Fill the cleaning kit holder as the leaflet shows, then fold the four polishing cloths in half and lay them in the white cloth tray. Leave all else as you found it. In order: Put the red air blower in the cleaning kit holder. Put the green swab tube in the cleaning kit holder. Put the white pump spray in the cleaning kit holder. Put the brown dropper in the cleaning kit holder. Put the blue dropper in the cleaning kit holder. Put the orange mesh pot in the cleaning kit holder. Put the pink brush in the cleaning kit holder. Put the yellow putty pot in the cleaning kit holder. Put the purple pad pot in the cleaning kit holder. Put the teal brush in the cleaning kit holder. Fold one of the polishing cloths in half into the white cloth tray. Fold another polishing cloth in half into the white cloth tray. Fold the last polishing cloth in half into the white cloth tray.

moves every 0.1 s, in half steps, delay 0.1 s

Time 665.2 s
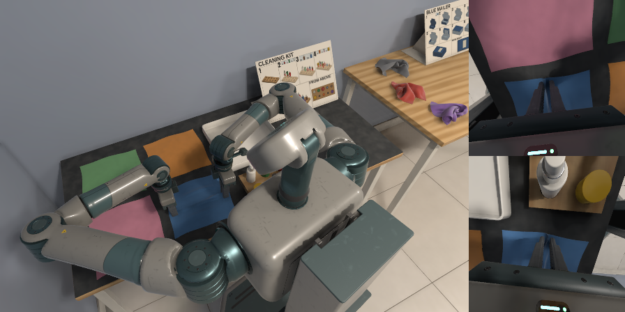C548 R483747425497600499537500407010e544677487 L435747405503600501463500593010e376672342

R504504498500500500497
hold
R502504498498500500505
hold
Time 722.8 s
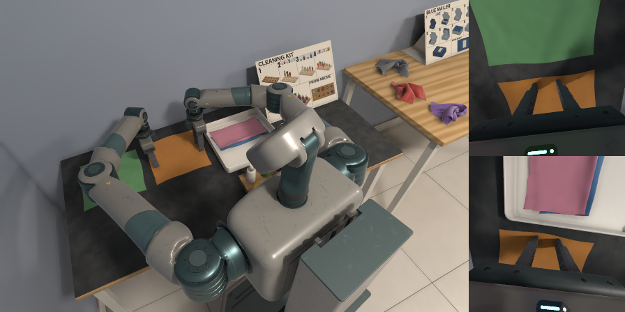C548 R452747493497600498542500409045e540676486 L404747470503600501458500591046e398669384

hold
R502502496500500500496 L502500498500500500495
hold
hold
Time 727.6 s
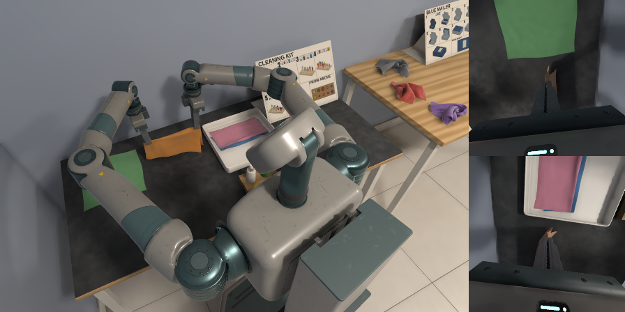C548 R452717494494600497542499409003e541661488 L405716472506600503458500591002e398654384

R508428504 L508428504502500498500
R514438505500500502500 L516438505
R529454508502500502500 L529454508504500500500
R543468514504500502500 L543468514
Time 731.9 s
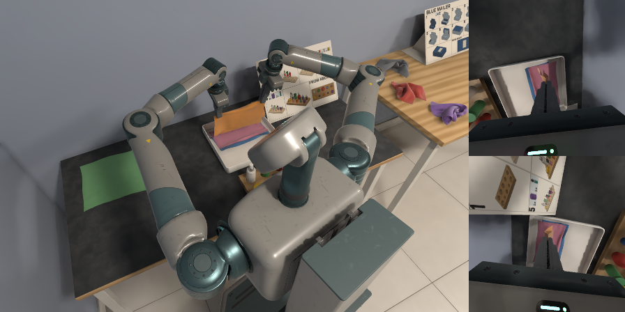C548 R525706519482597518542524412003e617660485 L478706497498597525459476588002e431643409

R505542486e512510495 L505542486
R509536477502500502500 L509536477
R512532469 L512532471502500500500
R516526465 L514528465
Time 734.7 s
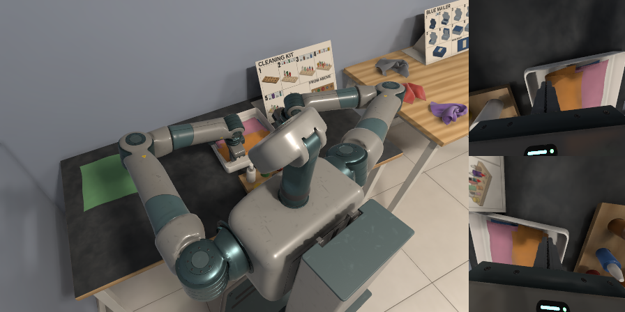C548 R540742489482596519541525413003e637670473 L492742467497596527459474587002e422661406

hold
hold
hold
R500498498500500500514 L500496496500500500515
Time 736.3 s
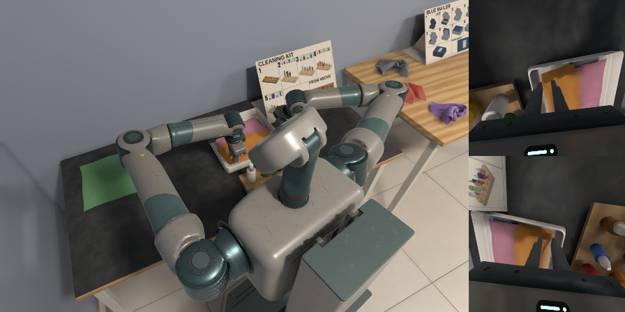C548 R541735488482597517541523412023e637668473 L493735465498597525458477588022e422657405

R495454510490500495500e479482515 L492454508490500495500
R495458510488500495500 L492458508490500495500
R495464510490500495500 L492462508490500495500
R496470508492500496500 L494470506492500496500
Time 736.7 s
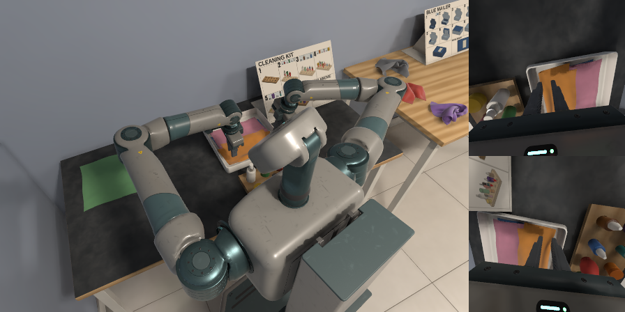C548 R540730490484598512542517411023e635666475 L492730467500598520458482589022e422654405

R498476504494500496500 L496478504494500496500
hold
hold
hold
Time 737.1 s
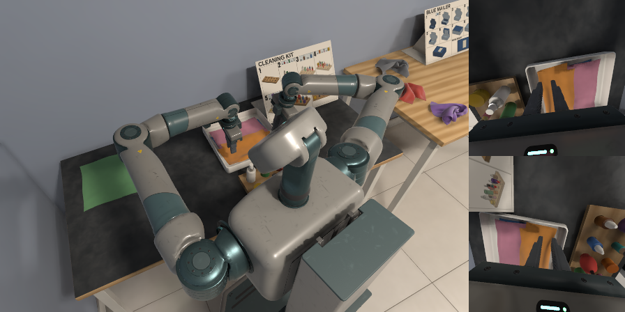C548 R540726491486599508542514410023e633665476 L491726468502599516458486589022e422653405

hold
R498504500 L498502500498500500500
R498512504498500498500 L498512504496500500500
R497526510496500494500 L499526510494500500500
R495540516494500492500 L497540516490498499500
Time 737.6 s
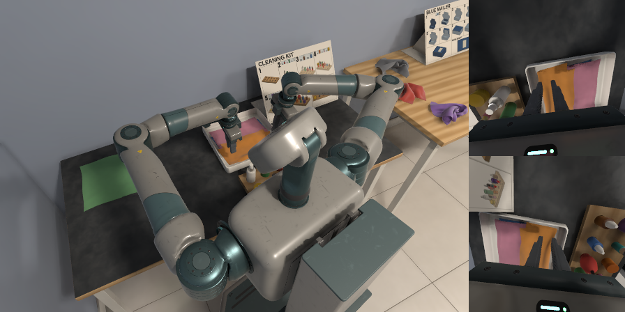C548 R540727491487599508542513410023e633665476 L491727468502599515458487590022e423653406

R493552520491500490500 L495552520488498499500
R493558522489500489500 L495558522486500499500
R493558522489500489500 L495558522486500499500
R495554520491500490500 L497556522486500499500
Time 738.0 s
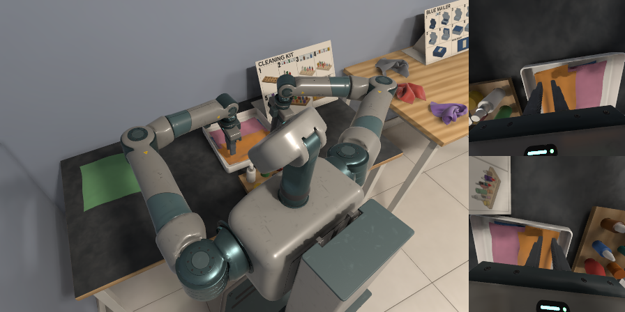C548 R539734494491600503543507410023e628667479 L490734471503600509457493590022e426658408

R495544516494500492500 L497544518490500499500
R497534510496500494500 L499534512
R496522504 L498522504496500500500
R498514500 L500516500
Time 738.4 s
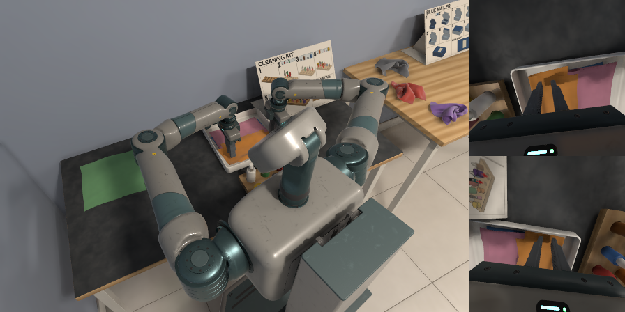C548 R538742497496600498543500410023e624671481 L490742475503600502457500590022e431664410

R500510498 L500512498
R500510498 L500510498
R500508498 L500508498
hold
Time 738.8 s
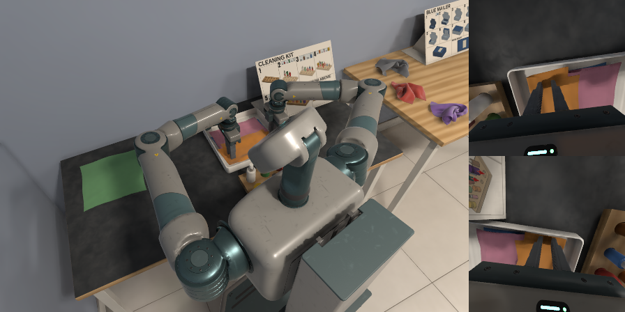C548 R538745498497600498543500410023e623672481 L490745475503600501457501590022e432666411

R498502498 L500502498
hold
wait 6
R498498498500498500500 L500500496502498500500
R496498500500496500500 L500500494502496500500
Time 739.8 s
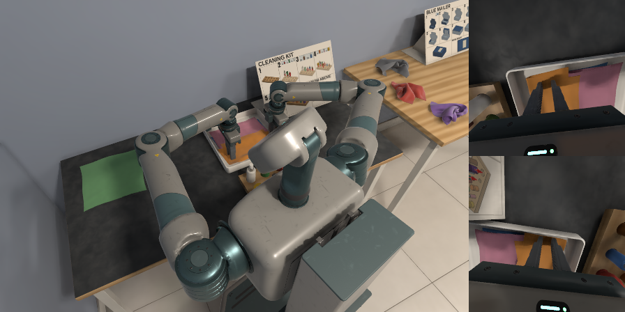C548 R538746498497600498543500410023e623672481 L490746475503600501457501590022e432666411

R494498502500494500500 L500498492500494500500
R494498502500494500500 L499498490500492500500
R494500504500492500500 L499498490500492500500
R494498502500492500500 L499498490500492500500
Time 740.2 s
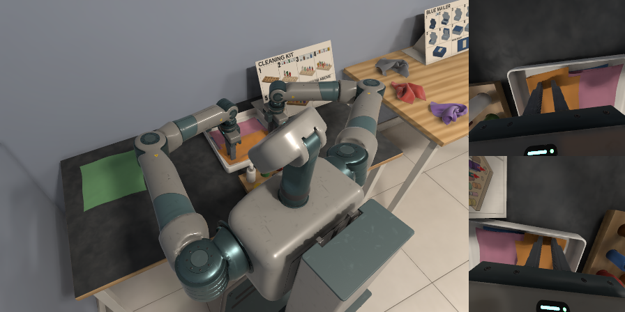C548 R537746498497600498546499411023e622672482 L490746474503600501454500589022e431666411

R492498502502492500500 L499498490500494500500
R494498502502494500500 L500498492500494500500
hold
R498498500500498500500
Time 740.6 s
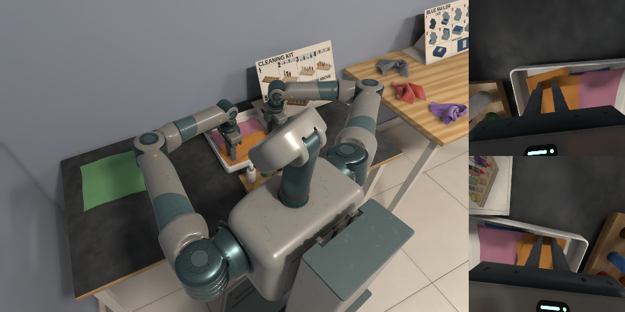C548 R536746499497600498549500413023e621672482 L490746473503600501451500587022e431666410

hold
hold
hold
L500494496
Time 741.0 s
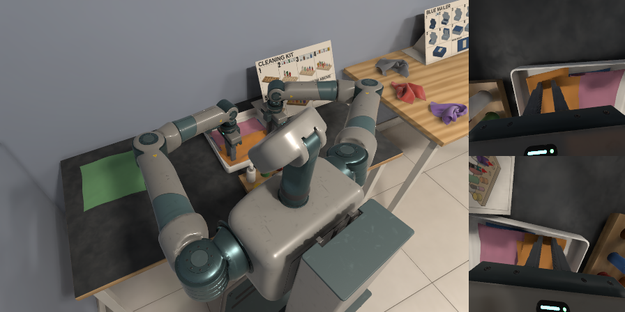C548 R536746499497600498550500413023e621672482 L490746473503600501450500587022e431666410

L500488496
L500478496
L500470498
L500464498
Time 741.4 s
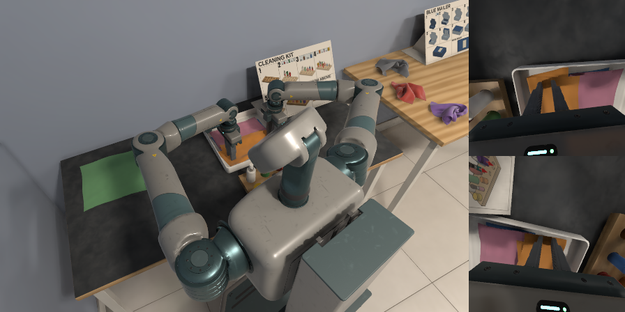C548 R536746499497600498550500413023e621672482 L490743473503600502450500587022e430664410

L500464498500500500495
L496468502
L490476509500502500495
L483484523
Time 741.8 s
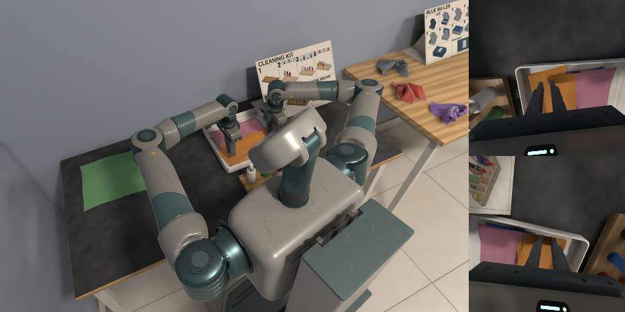C548 R536746499497600498550500413023e621672482 L490739474503600501450500587013e430662410

L478492533500506500496
L472496544500506500500
L467498548500508500497
L465498548502508500500
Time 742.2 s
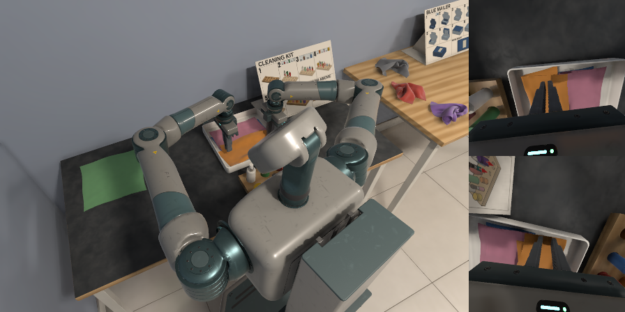C548 R536746499497600498550500413023e621672482 L486738479503600501453501588000e432662411

L469498546502508500500
L474498536
L481500527502504500500
L489506515
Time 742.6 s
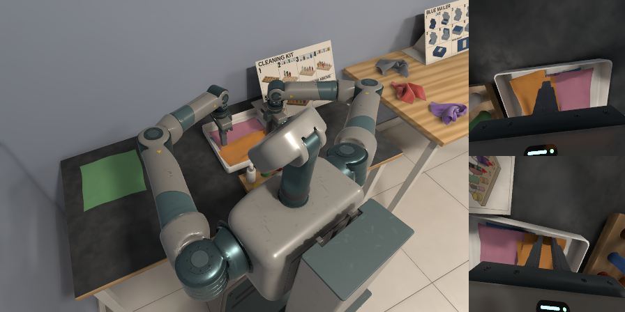C548 R536746499497600498550500413023e621672482 L482738486503600501456501590000e435662412

L494510506
L498514500
L500516498
L500518496
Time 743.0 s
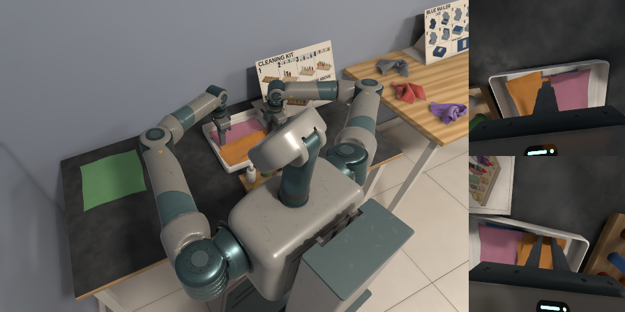C548 R536746499497600498550500413023e621672482 L481740488503600501457500590000e436664413

L500520496
L500518498500500500500
L500516498
L500510498
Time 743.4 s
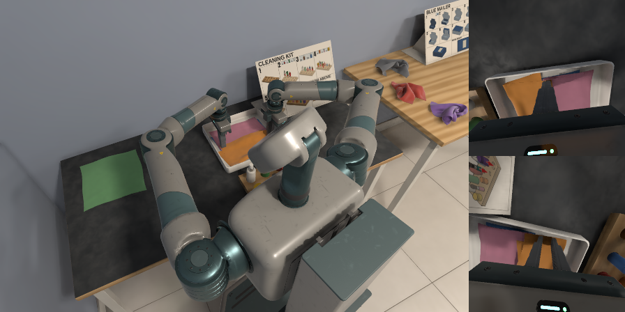C548 R536746499497600498550500413023e621672482 L481743488503600501457500590000e436665413

L500506498
hold
hold
hold
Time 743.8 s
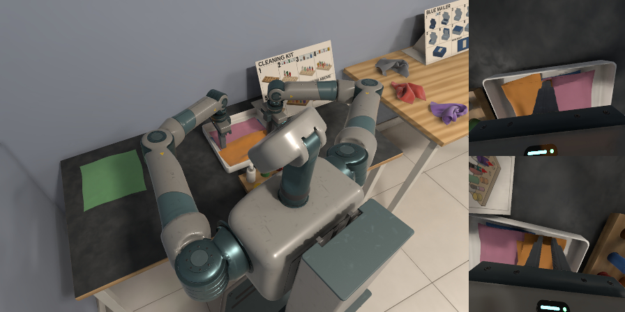C548 R536746499497600498550500413023e621672482 L481744488503600501457500590000e437666413

L500498496
L500498494
L500498492
L499498490500498500500
L499498488
L501498486500496500500
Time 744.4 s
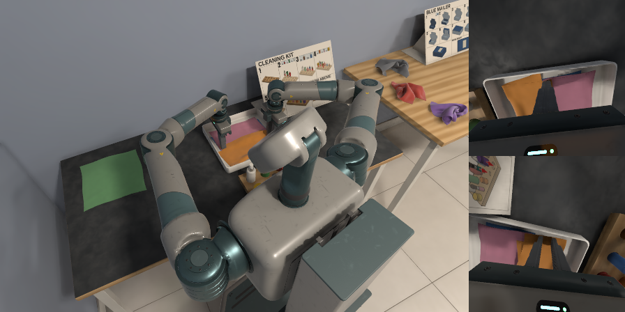C548 R536746499497600498550500413023e621672482 L481744487503600501456500590000e436666413

L501498484500496500500
L501498484500496500500
L499498482500496500500
L499498484500496500500
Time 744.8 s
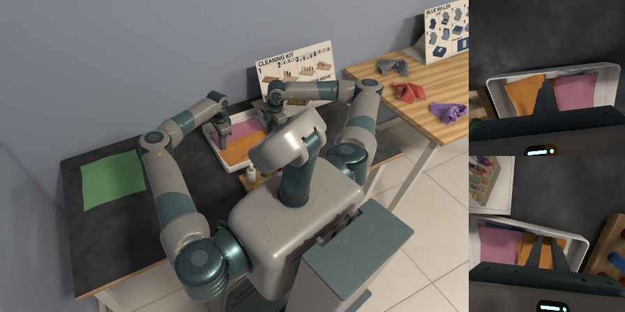C548 R536746499497600498550500413023e621672482 L481745485503600501455500589000e434666412

L499496484500496500500
L501496488
L499498490
L500498492500498500500
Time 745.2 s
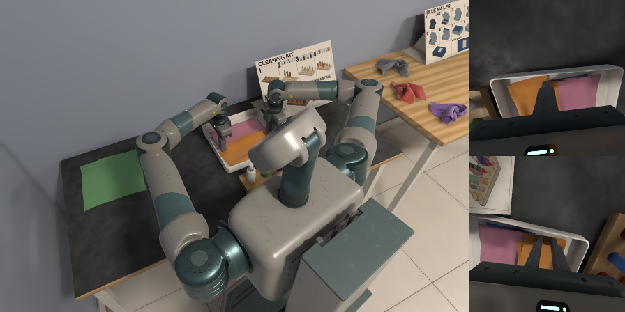C548 R536746499497600498550500413023e621672482 L481744483503600502453500588000e432666411

L500498494
hold
hold
hold
L500494496
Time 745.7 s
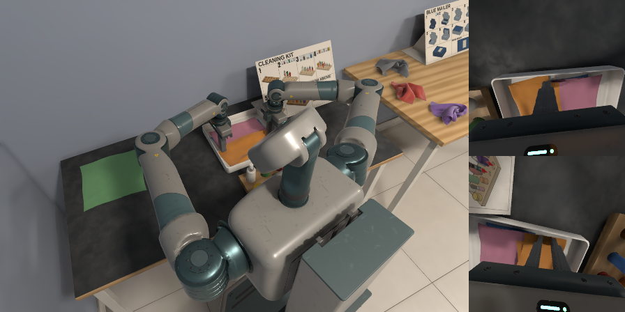C548 R536746499497600498550500413023e621672482 L481744483503600501452500588000e432666411

L500490496
L500484498
L500482498
L500482502500502500500
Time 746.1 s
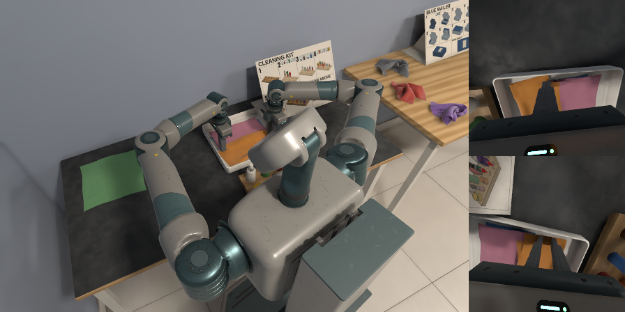C548 R536746499497600498550500413023e621672482 L481743483503600501452500588000e432665411

L498484508500504500500
L499488518500506500500
L499494524500508500500
L499498522
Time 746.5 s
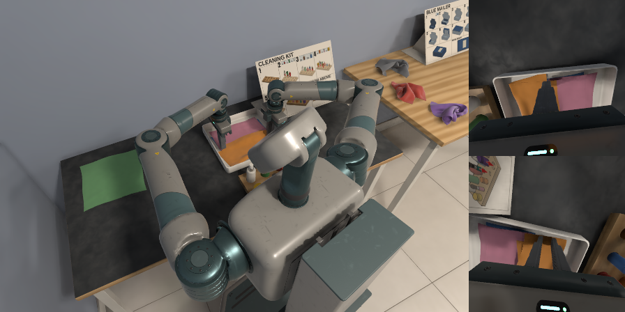C548 R536746499497600498550500413023e621672482 L481741485503600501454500589000e433664411

L499502518500506500500
L499504510
L498508504
L500512500
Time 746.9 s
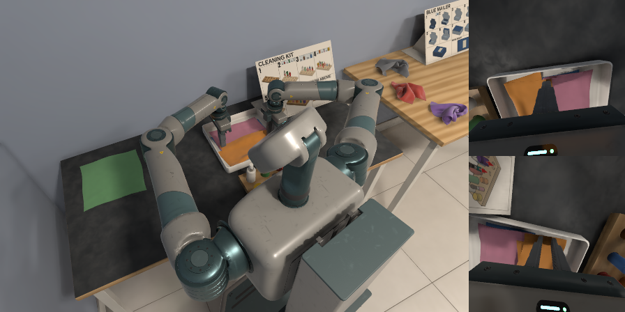C548 R536746499497600498550500413023e621672482 L481742488503600501457501590000e437665413

L498514498
L500512498
L500510498
L500508498
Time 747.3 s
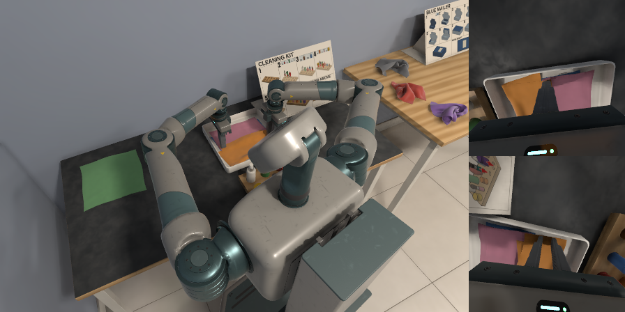C548 R536746499497600498550500413023e621672482 L481744488503600501457501590000e437666413

L500506498
hold
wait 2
L500500496
hold
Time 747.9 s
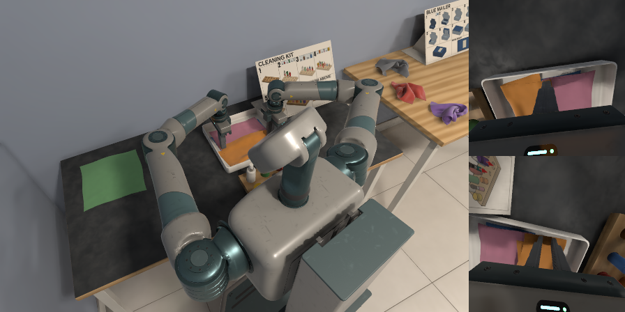C548 R536746499497600498550500413023e621672482 L481745488503600501457500590000e437667413

L500500494
L499500490500498500500
L501500488
L501498486500496500500
L501498486
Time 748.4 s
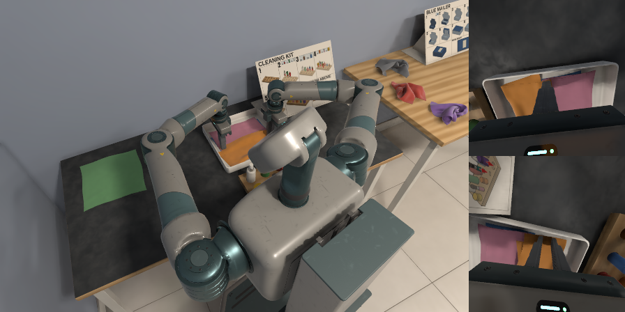C548 R536746499497600498550500413023e621672482 L481745487503600501456500590000e436667413

L501500484500496500500
L501500484
L501500484500496500500
L499500484
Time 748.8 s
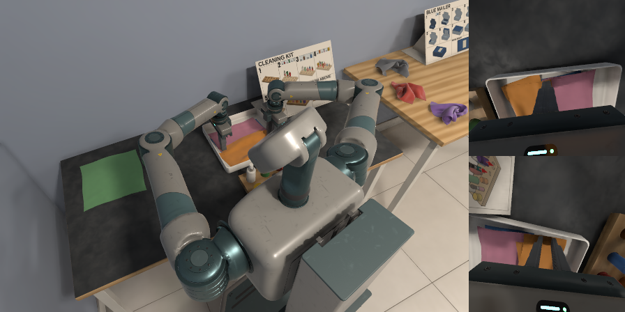C548 R536746499497600498550500413023e621672482 L481745485503600501455500589000e435667412

L499500484500496500500
L499500486
L499500488
L499500490500498500500
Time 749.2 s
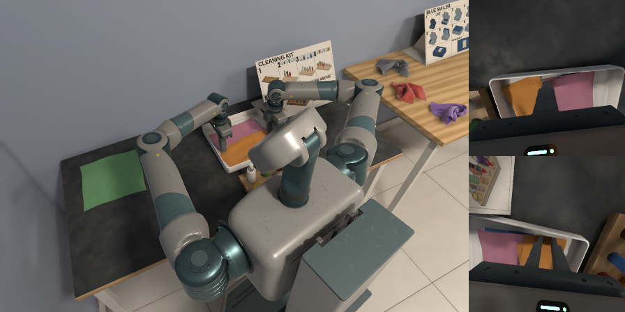C548 R536746499497600498550500413023e621672482 L481745483503600501453500588000e433666411

hold
hold
hold
L500500496
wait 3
L500500498
